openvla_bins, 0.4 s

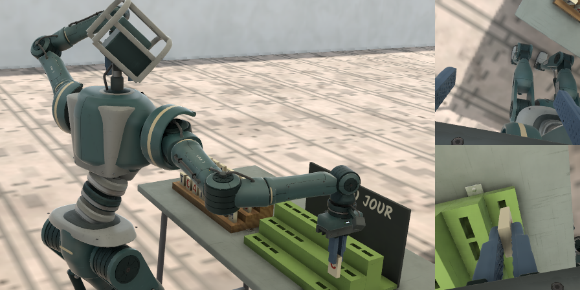R 299 284 1485, -4 96 29, -86 11 -50, 11. L -345 -248 2074, -4 95 31, 75 24 -62, 110. Base. Camera 846, 4 -95 -31

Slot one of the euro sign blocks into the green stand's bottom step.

128 134 128 128 128 128 0 128 128 128 128 128 128 255 128 128 128
